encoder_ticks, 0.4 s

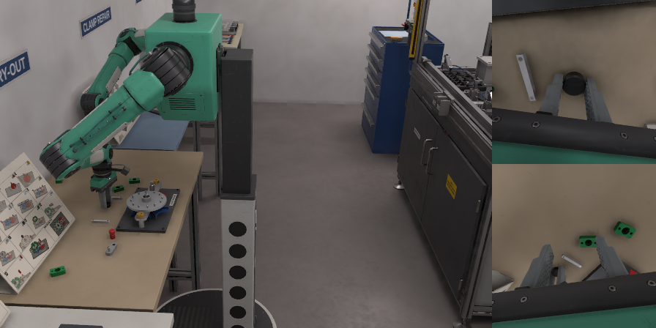R joints 76 42 -113 113 -112 64 -59, 449 -177 150, -4 3 -100, -68 -73 0, 56. L joints 52 15 -106 93 50 -71 -104, 387 -13 15, -1 0 -100, 26 97 0, 28. Torso joints 905. Base. Camera -230 1693 1009, 4 -90 -43, -100 -5 1
2913,2527,760,3334,776,2775,1374,56,2641,2214,843,3108,2612,1244,865,28,905,0,0,2048

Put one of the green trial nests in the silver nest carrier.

2921,2481,740,3205,806,2734,1102,56,2665,2239,851,3204,2616,1192,908,0,905,0,0,2048
